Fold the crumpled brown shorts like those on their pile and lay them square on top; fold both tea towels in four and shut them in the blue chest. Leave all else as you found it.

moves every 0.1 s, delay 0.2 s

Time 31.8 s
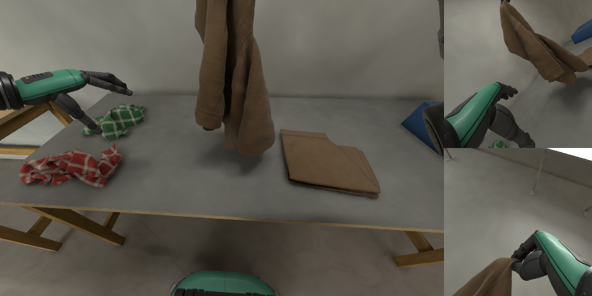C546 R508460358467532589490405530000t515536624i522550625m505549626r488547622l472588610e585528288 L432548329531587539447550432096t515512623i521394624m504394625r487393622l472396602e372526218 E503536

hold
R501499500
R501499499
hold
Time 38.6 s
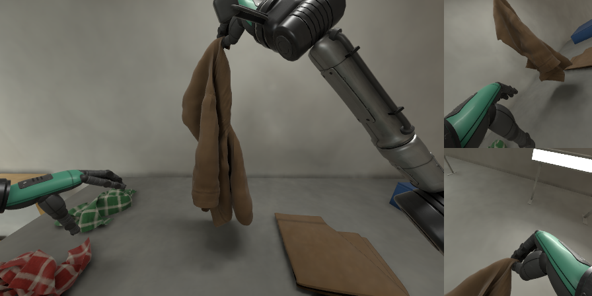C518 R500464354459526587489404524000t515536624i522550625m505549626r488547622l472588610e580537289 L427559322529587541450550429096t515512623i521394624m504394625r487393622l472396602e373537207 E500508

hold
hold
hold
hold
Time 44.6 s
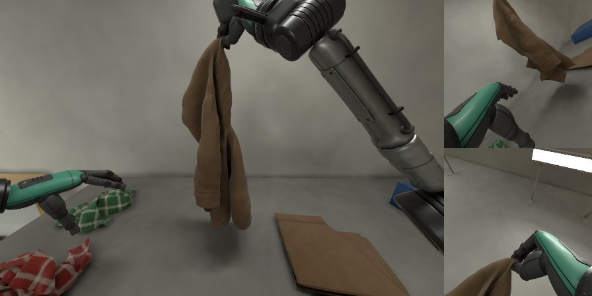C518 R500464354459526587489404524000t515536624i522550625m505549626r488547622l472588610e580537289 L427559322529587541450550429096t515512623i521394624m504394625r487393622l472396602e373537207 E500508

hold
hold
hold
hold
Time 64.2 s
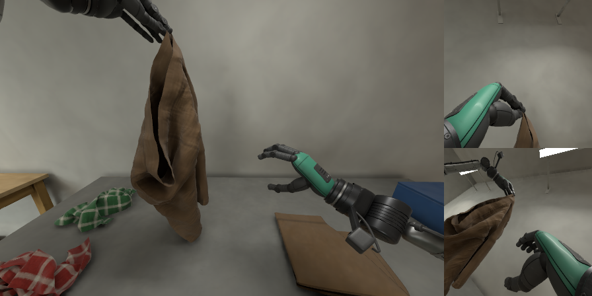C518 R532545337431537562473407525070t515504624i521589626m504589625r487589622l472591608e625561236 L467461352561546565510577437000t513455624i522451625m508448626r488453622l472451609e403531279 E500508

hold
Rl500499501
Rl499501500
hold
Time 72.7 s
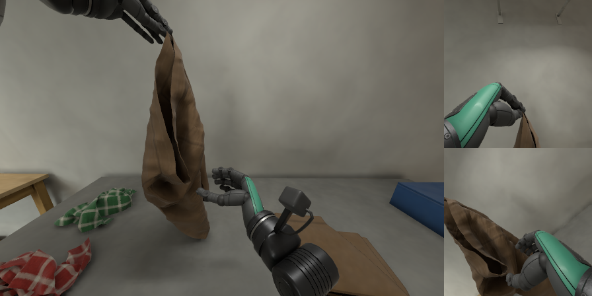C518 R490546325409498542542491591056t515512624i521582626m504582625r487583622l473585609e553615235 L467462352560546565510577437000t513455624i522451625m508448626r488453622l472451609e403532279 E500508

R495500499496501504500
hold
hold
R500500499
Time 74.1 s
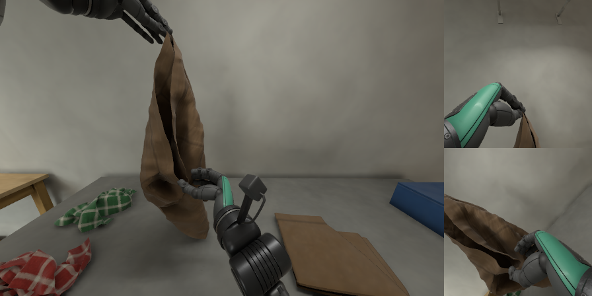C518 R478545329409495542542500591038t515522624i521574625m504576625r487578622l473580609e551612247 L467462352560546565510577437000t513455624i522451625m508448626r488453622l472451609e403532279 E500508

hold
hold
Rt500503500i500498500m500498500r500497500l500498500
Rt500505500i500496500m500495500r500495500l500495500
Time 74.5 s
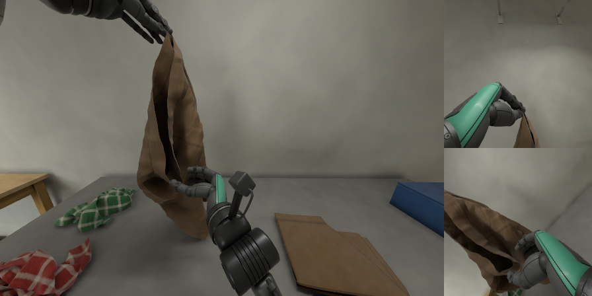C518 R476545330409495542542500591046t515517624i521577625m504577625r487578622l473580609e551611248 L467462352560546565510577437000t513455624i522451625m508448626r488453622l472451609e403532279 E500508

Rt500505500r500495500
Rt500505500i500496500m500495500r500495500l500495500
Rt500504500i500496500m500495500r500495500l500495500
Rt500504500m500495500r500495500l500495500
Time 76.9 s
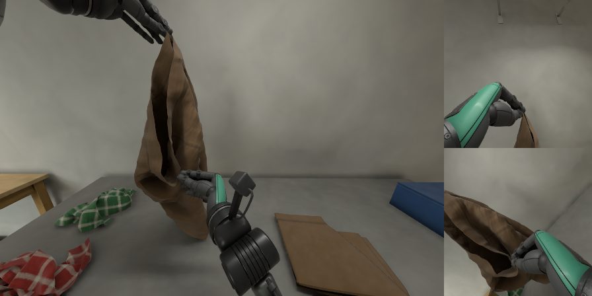C518 R476545330409495542542500591000t515542625i522552626m504547626r487547622l473549609e551611248 L467462352560546565510577437000t513455624i522451625m508448626r488453622l472451609e403532279 E500508

Rt506543476i497478489m501488493
hold
Rt505537478m501489493
hold
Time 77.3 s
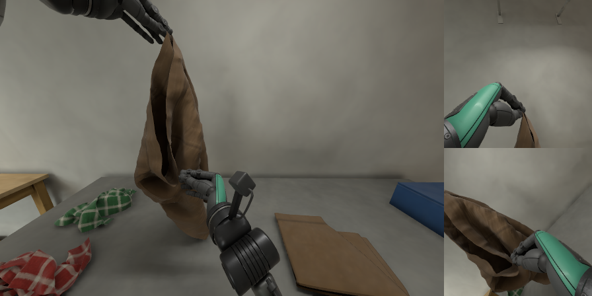C518 R476545330409495542542500591000t515550624i523553626m504547626r487547622l473549609e551611248 L467462352560546565510577437000t513455624i522451625m508448626r488453622l472451609e403532279 E500508

hold
hold
hold
hold
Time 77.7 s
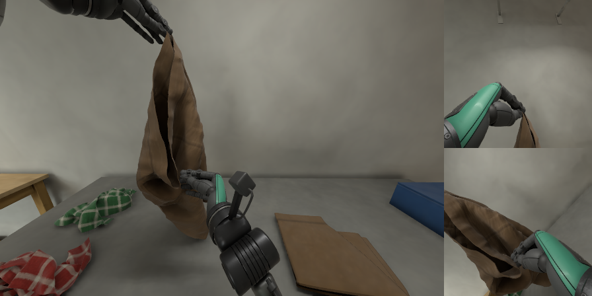C518 R476545330409495542542500591000t514551623i523553626m503546625r487547622l473549609e551611248 L467462352560546565510577437000t513455624i522451625m508448626r488453622l472451609e403532279 E500508

hold
hold
hold
hold
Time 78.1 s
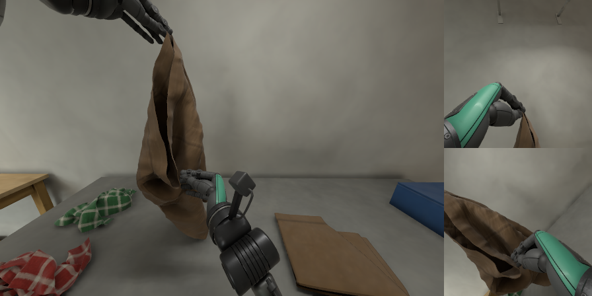C518 R476545330409495542542500591000t514552623i523553626m503546625r487547622l473549609e551611248 L467462352560546565510577437000t513455624i522451625m508448626r488453622l472451609e403532279 E500508

hold
hold
Rt506533480
hold
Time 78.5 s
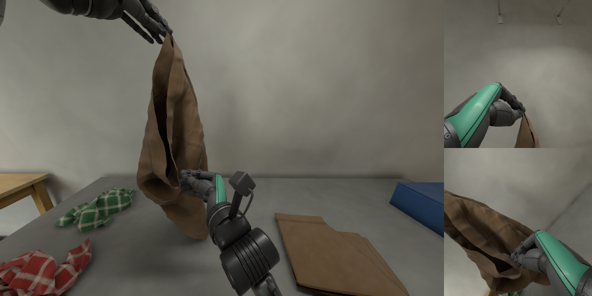C518 R476545330409495542542500591000t514552623i523553626m503546625r487547622l473549609e551611248 L467462352560546565510577437000t513455624i522451625m508448626r488453622l472451609e403532279 E500508

R506499496e510500501
R513499492e523499503
R518499489e532497505
R518499489i496477489e533496504
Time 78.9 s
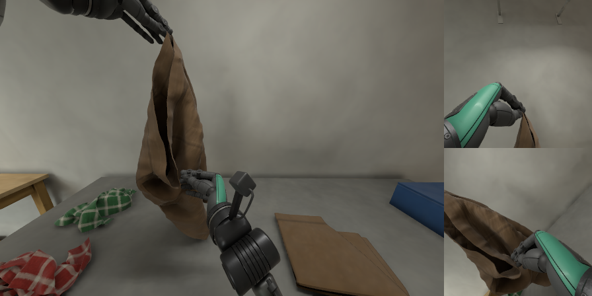C518 R477545329409495542542500591000t514553623i523553626m503546625r487547622l473549609e556611249 L467462352561546565510577437000t513455624i522451625m508448626r488453622l472451609e403532279 E500508

R515499489500502500500t505520489i497487494m501498497r499506501l498506502e524497501
R510499489500505500500t502490501i499507500m500518502r499518502l496519503e511500498
R507499489500507500500t501460503i500528500m500534501r500532501l500529501e503502496
R506499489500507500500t501456503i501528499m500536501r500529500l501529499e501502496
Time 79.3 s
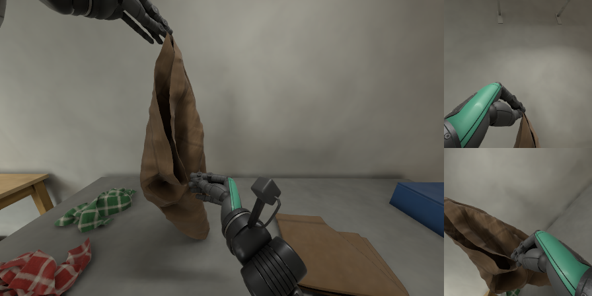C518 R484545325410495544544500590000t514554622i522556627m503547625r487551622l471552611e565610249 L467462352561546565510577437000t513455624i522451625m508448626r488453622l472451609e402532279 E500508

R506499489500507500500t500465501i499522498m501523499r502517498e502501497
R507500489500507500500t500483499i499510499m501511499r501510498l502512497e502501498
R505500493i499504499r501506499e501501499
R502499497500502500500e500501499
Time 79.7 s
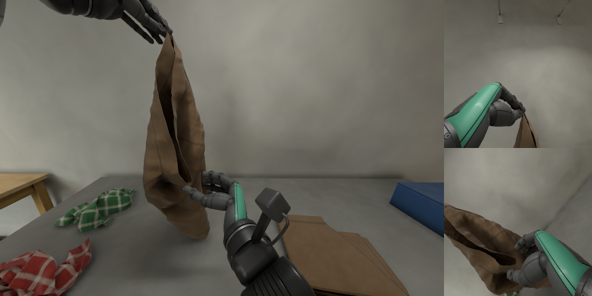C518 R487545321415495553553500585057t515512625i522584626m504583625r487581622l471584611e566611248 L467462352561546565510577437000t513455624i522451625m508448626r488453622l472451609e403532279 E500508

hold
hold
R500500499
hold
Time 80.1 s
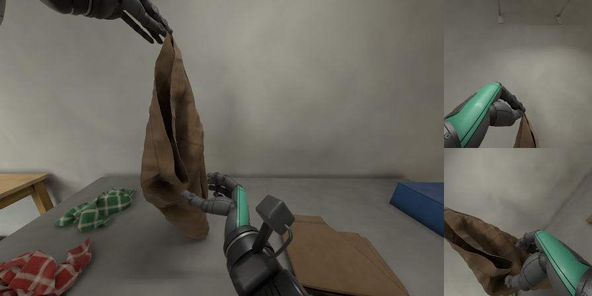C518 R488545320417495555555500583064t515507625i521586625m504586625r488587622l473589609e566611248 L467462352561546565510577437000t513455624i522451625m508448626r488453622l472451609e403532279 E500508

hold
hold
hold
R500499499
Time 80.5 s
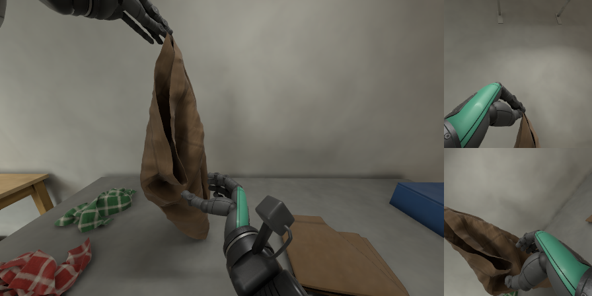C518 R488545320417495555555500583065t515507625i521586625m504586625r488587622l473589609e566611248 L467462352560546565510577437000t513455624i522451625m508448626r488453622l472451609e403532279 E500508

hold
hold
hold
hold
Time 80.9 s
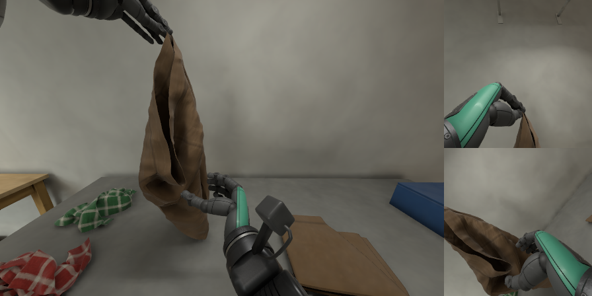C518 R488545320417495555555500583065t515507625i521586625m504586625r488587622l473589609e565611248 L467462352560546565510577437000t513455624i522451625m508448626r488453622l472451609e403532279 E500508

hold
hold
hold
hold
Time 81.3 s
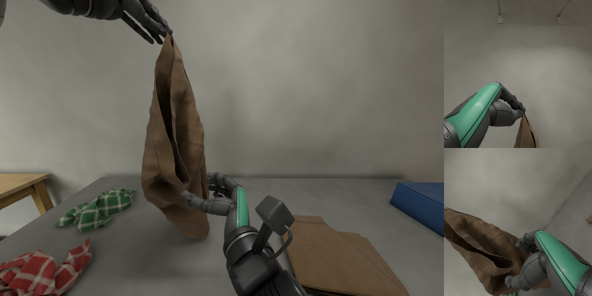C518 R488545320417495555555500583065t515507625i521586625m504586625r488587622l473589609e565611248 L467462352560546565510577437000t513455624i522451625m508448626r488453622l472451609e403532279 E500508

hold
hold
hold
hold
hold
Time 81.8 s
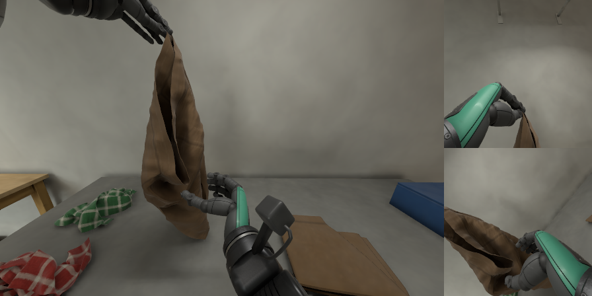C518 R488545320417495555555500583065t515507625i521586625m504586625r488587622l473589609e565611248 L467462352560546565510577437000t513455624i522451625m508448626r488453622l472451609e403532279 E500508

hold
hold
hold
hold
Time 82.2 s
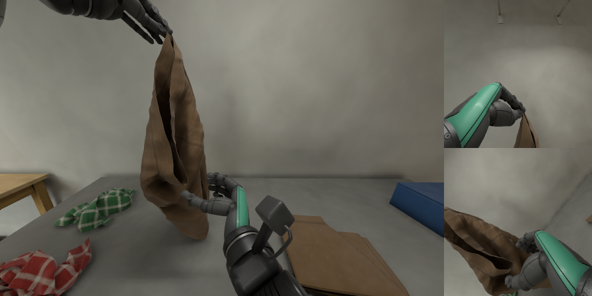C518 R488545320417495555555500583065t515507625i521586625m504586625r488587622l473589609e565611248 L467462352560546565510577437000t513455624i522451625m508448626r488453622l472451609e403532279 E500508

hold
R495500503501493500500t500503500i500497500m500497500r500497500l500497500
R491500505501486500500t500508500i499494501
R489501507500482500500t500501500i500497500m500498500r500498500
R489501506500483500500t500506500i500496500m500498500
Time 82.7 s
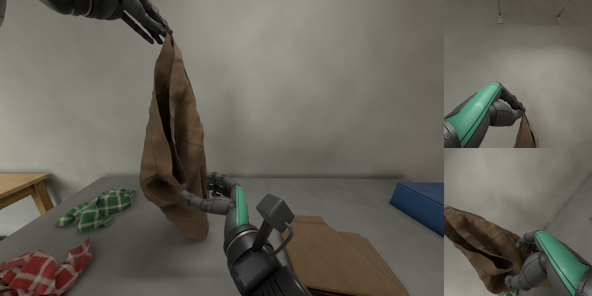C518 R486545321412495548548500588059t515510625i521584625m504584625r488584622l473586609e569610249 L467462352561545565510577437000t513455624i522451625m508448626r488453622l472451609e403532279 E500508

R488500506500489500500t500498500i500501500m500499500
R486499505e497495512
R484498504
R484498505m500501500
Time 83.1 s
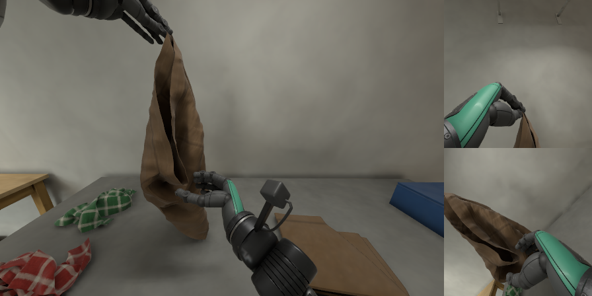C518 R480545323406495533533500594057t515511625i521582626m504583625r488584622l473586609e572606254 L467462352560546565510577437000t513455624i522451625m508448626r488453622l472451609e402532279 E500508

R485498505
R486499505
hold
R497500500
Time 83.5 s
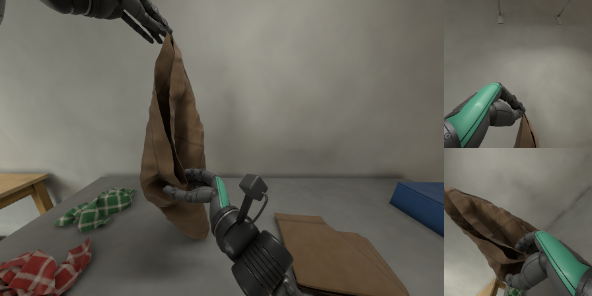C518 R474545325406495533533500594058t515510625i521583626m504584625r488584622l473586609e566606257 L467462352560546565510577437000t513455624i522451625m508448626r488453622l472451609e403532279 E500508

hold
hold
R500499500
hold
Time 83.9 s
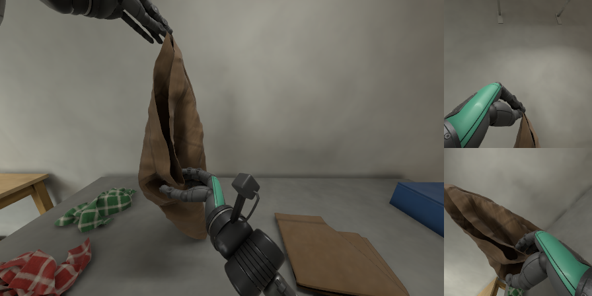C518 R473545325406495533533500594058t515510625i521583626m504584625r488584622l473586609e566606257 L467462352560546565510577437000t513455624i522451625m508448626r488453622l472451609e403532279 E500508

hold
hold
hold
hold
hold
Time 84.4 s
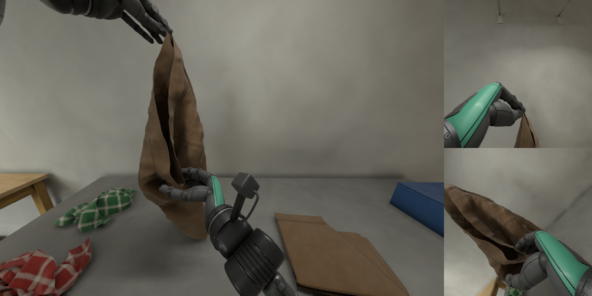C518 R473545325406495533533500594058t515510625i521583626m504584625r488584622l473586609e565606257 L467462352560546565510577437000t513455624i522451625m508448626r488453622l472451609e403532279 E500508

hold
hold
R500500500t500503500i500497500m500496500r500496500l500496500
R499501501t500504500i500498500m500499500r500494500l500494500
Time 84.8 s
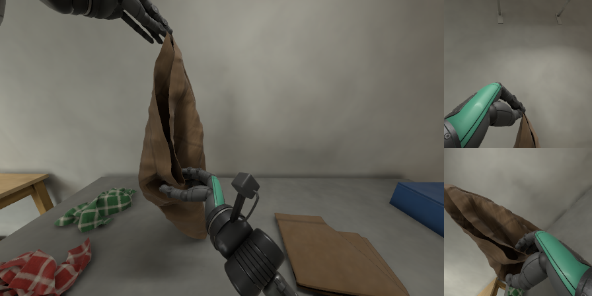C518 R473545325406495533533500594058t515510625i521583626m504584625r488584622l473586609e566606257 L467462352560546565510577437000t513455624i522451625m508448626r488453622l472451609e403532279 E500508

Rt501517498i500491499m500495499r500494500
R499501501t500503500i500497500m500496500r500497500l500496500
R498500502t500503500i500495500m500495500r500496500l500496500e503497504
R497500503t499500500i500496500m500496500r500495500l500495500e504495507
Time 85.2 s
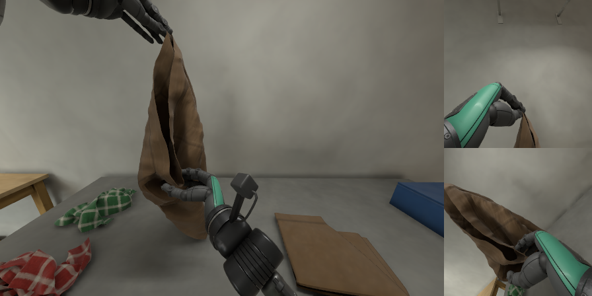C518 R473545326406495533533500594042t516521624i521576625m504579625r488578622l473580609e565606257 L467462352560546565510577437000t513455624i522451625m508448626r488453622l472451609e403532279 E500508

R496500503m500495500e502496506
R496501502t500506499m500498500r500495500l500496500
R496501502t501518496i500491498m500496499r500496500l500496500
R497501502t500502500i500498500m500496500r500498500l500498500
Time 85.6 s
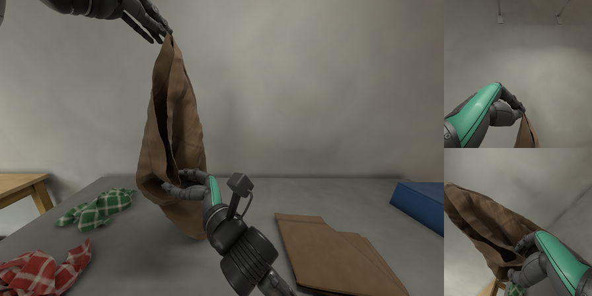C518 R471546327406495533533500594037t515521624i521573625m504574625r488573622l473575609e566605259 L467462352560546565510577437000t513455624i522451625m508448626r488453622l472451609e403532279 E500508

R498500501t501508498i500495499m500496499r500496500l500496500
Rt501513497i500492499m500494499r500495500l500495500
Rt501513497
Rt501511497i500493498m500495499r500496500l500497500
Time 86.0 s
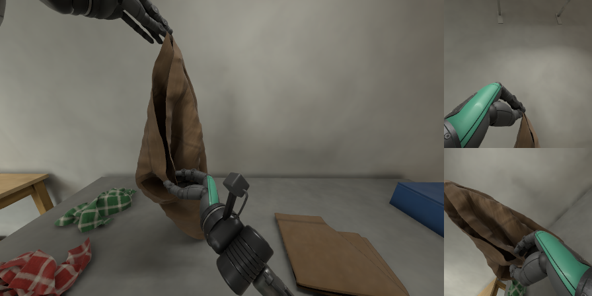C518 R470546328406495533533500594019t516533622i521566624m504569624r488568622l472570609e565605259 L467462352560546565510577437000t513455624i522451625m508448626r488453622l472451609e403532279 E500508

Rt502518492i499488496m500492498r500496500l500496500
Rt502521490i499487496m500491498r500496500
Ri499487495m500492498r500497500l500496500
Rt503519490i500485495m500494499r500497500l500497500
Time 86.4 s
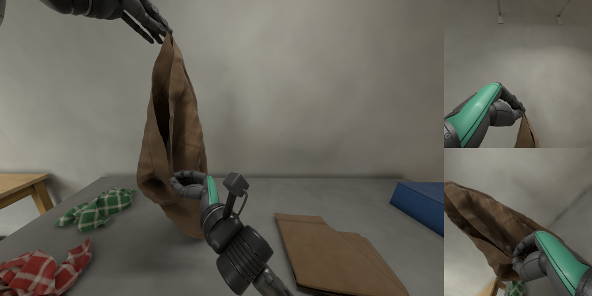C518 R470546328406495533533500594000t516545619i520560623m504561623r488563622l472565609e565605260 L467462352560546565510577437000t513455624i522451625m508448626r488453622l472451609e403532279 E500508

Rt503520490i500483494m500494499r500496500l500496500
Ri500482494
Rt503521489i499481493m500493498r500497500l500497500
Rt503522488i499480492m501492497r500497500l500497500
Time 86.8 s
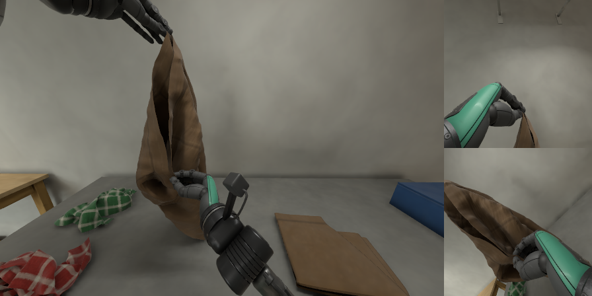C518 R470546328406495533533500594000t516546619i521560624m504559623r488558622l472560609e565605260 L467462352560546565510577437000t513455624i522451625m508448626r488453622l472451609e403532279 E500508

Rt503523488i498480492r500497500l500497500
Ri498479492m501492497
Rr500498500l500498500
Rt504523487i498479491m500491496
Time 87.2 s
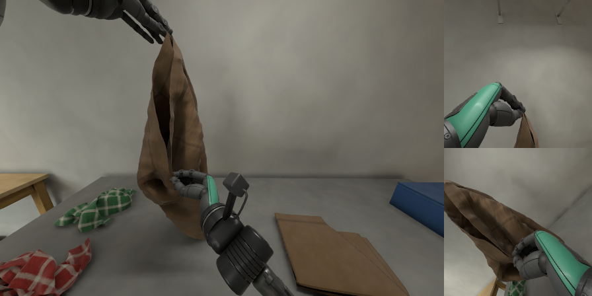C518 R470546328406495533533500594000t516547620i522559625m505558624r488555622l472557609e565605259 L467462352560546565510577437000t513455624i522451625m508448626r488453622l472451609e403532279 E500508

Rt504523487i495481492m500490496r500498500l500498500
hold
Ri498480491m500489496
Ri502478491r500499500l501499500
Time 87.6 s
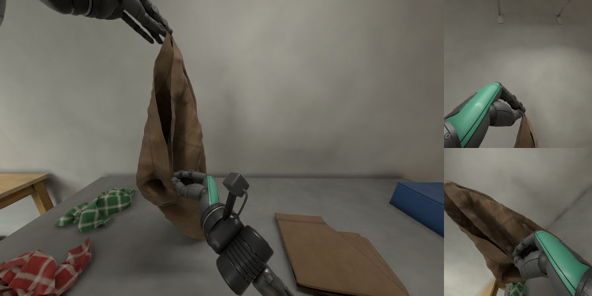C518 R470546328406495533533500594000t512549619i518558625m504559625r488553622l472555609e565605260 L467462352560546565510577437000t513455624i522451625m508448626r488453622l472451609e403532279 E500508

Rt508523487
hold
Rm502488495r500499500l500499500
Rt508524486i502478490
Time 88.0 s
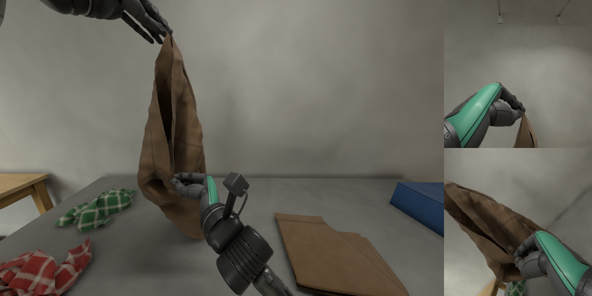C518 R470546328406495533533500594000t511548619i517558626m503558625r488552622l473554609e565605260 L467462352560546565510577437000t513455624i522451625m508448626r488453622l472451609e403532279 E500508

hold
Ri500478490
Rt506524486i495481491
hold
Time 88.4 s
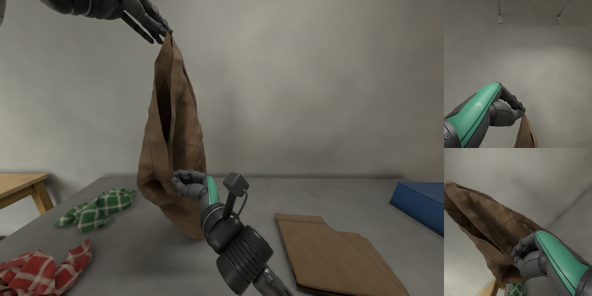C518 R470546328406495533533500594000t514549620i525554625m505558626r488552622l473553609e565605260 L467462352560546565510577437000t513455624i522451625m508448626r488453622l472451609e403532279 E500508

Rr500499500
Rl500499500
Rm501487494
hold
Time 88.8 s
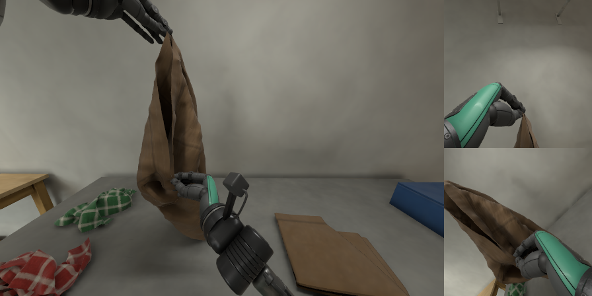C518 R470546328406495533533500594000t510549619i518556625m504559626r488551622l472553609e565605260 L467462352560546565510577437000t513455624i522451625m508448626r488453622l472451609e403532279 E500508

hold
Rt509524487
hold
Ri501479491
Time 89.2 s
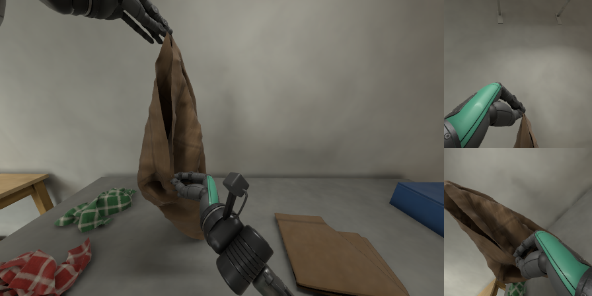C518 R470546328406495533533500594000t510549619i518556625m504559626r488551622l472552609e565605260 L467462352560546565510577437000t513455624i522451625m508448626r488453622l472451609e403532279 E500508

hold
Rt509524486
Ri498479490m500486493r500499499l500499500
hold
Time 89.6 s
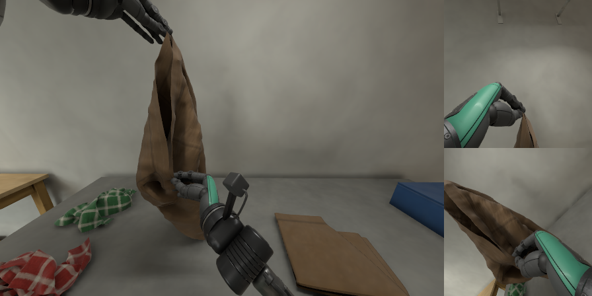C518 R470546328406495533533500594000t512549620i523555626m504559626r488550622l472552609e565605260 L467462352560546565510577437000t513455624i522451625m508448626r488453622l472451609e403532279 E500508

hold
Rt507525485m501486493
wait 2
R507495501501501498500 L495499500
R516490504502503495500 L488500502
R526483506503505491500 L481502504
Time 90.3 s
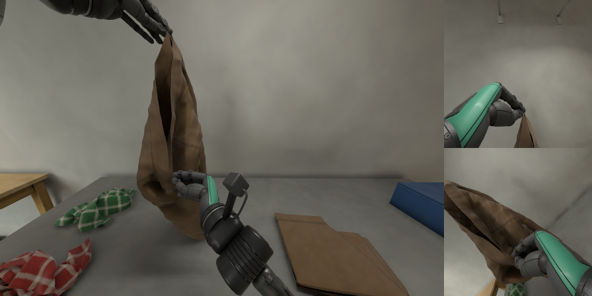C518 R470546328406495533533500594000t513549620i523555626m504558626r488550621l472551609e566604260 L467462352561546565510577437000t513455624i522451625m508448626r488453622l472451609e402532279 E500508

R532479508504507488500e523481518 L476504505
R535476509505507487500e525477520 L474505506
R535475511505508486500e524475519 L475504506
R533474511505508486500e520474518 L478504506
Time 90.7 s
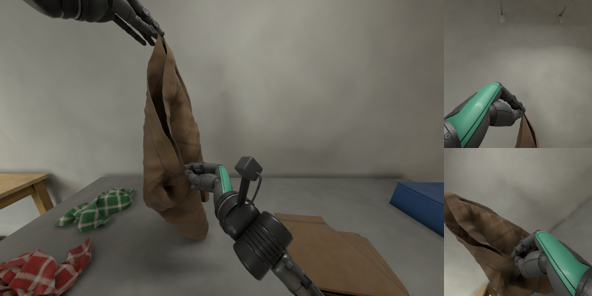C518 R481539331409506540540491591000t513550620i523555626m504559626r488550621l472551609e574598266 L459463354560546565510577437000t513455624i522451625m508448626r488453622l472451609e399534277 E500508

R530472512506508486500 L480504506
R526474512508504486500 L483506506501500500500
R524475513510501486500 L486504506502500501500
R522475513511498487500 L488505506501500502500
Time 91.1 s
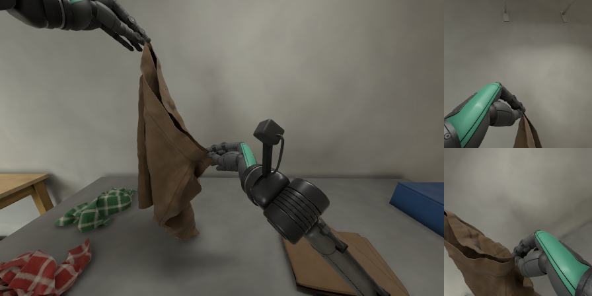C518 R495529336416519551546475585000t513550620i523555626m504559626r488550621l472551609e582587273 L450465357561545565510577437000t513455624i522451625m508448626r488453622l472451609e396536275 E500508

R521475513511497487500 L490504505501501503500
R520475513511497487500 L491504505
R518475513512498487500e523474501 L492504505502501502500
R517475513512497487500i496479490e521473500 L492504505502500502500e496501497
